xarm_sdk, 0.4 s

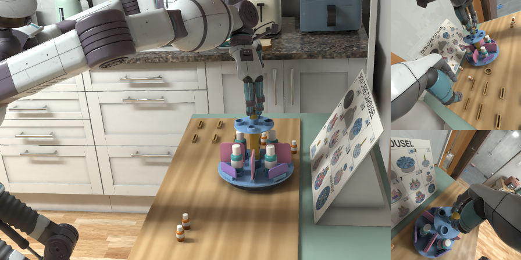R 848 9 229, 0 0 -100, 15 -99 0, 18, tips 20 38 153, 34 75 154, 8 77 154. L 810 307 217, 0 0 -100, -70 71 0, 19, tips 22 -30 153, 23 -86 155, 9 -54 93. Base. Camera 963 -1377 821, -18 89 -42, 98 16 -8
right.set_servo_cartesian([847.8, 9.3, 228.6, 180.0, 0.1, 8.7])
right.set_gripper_position(128)
right.move_thumb(19.8, 37.7, 152.6)
right.move_index(34.1, 75.3, 154.2)
right.move_middle(8.3, 76.7, 154.5)
left.set_servo_cartesian([809.6, 306.7, 217.0, -179.7, 0.1, -135.4])
left.set_gripper_position(139)
left.move_thumb(21.5, -30.0, 153.0)
left.move_index(22.7, -85.8, 155.1)
left.move_middle(8.9, -54.0, 93.2)
base.move(0.0, 0.0, 0.0)

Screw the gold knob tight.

right.set_servo_cartesian([846.6, 8.4, 228.6, 180.1, 0.5, 10.1])
right.set_gripper_position(64)
right.move_thumb(19.8, 36.6, 152.6)
right.move_index(34.0, 76.4, 154.2)
right.move_middle(9.2, 76.6, 154.5)
left.set_servo_cartesian([809.6, 306.4, 217.1, -179.8, 0.1, -135.4])
left.move_thumb(21.3, -30.1, 153.1)
left.move_index(22.4, -86.3, 155.1)
left.move_middle(8.9, -54.1, 93.3)
base.move(0.1, 0.1, 0.0)
